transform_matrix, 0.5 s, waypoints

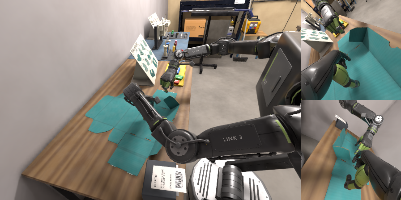R 509 -132 75, 1 21 -98, 12 97 21, 28, tips 16 17 106, 16 76 108, 6 44 74, -10 40 66, -21 39 60. L 557 60 51, 1 5 -100, -1 100 5, 52, tips 15 -1 125, 15 -92 126, 6 -44 74, -10 -40 66, -22 -39 60. Base. Camera 287 544 592, 36 -69 -63, -90 -43 -5
right matrix: -0.993 0.116 0.009 0.509 0.115 0.970 0.214 -0.132 0.016 0.213 -0.977 0.075; gripper: 0.028; thumb: 0.016 0.017 0.106; index: 0.016 0.076 0.108; middle: 0.006 0.044 0.074; ring: -0.010 0.040 0.066; little: -0.021 0.039 0.060
left matrix: -1.000 -0.010 0.009 0.557 -0.009 0.999 0.047 0.060 -0.010 0.047 -0.999 0.051; gripper: 0.052; thumb: 0.015 -0.001 0.125; index: 0.015 -0.092 0.126; middle: 0.006 -0.044 0.074; ring: -0.010 -0.040 0.066; little: -0.022 -0.039 0.060
base: 0.000 0.000 0.000

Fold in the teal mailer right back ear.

right matrix: -0.984 0.178 -0.002 0.544 0.178 0.983 0.042 -0.169 0.010 0.041 -0.999 0.055; gripper: 0.027; index: 0.016 0.077 0.107; little: -0.021 0.040 0.059
left matrix: -1.000 -0.015 0.006 0.557 -0.014 0.999 0.043 0.060 -0.007 0.043 -0.999 0.051; ring: -0.010 -0.040 0.065; little: -0.021 -0.039 0.060
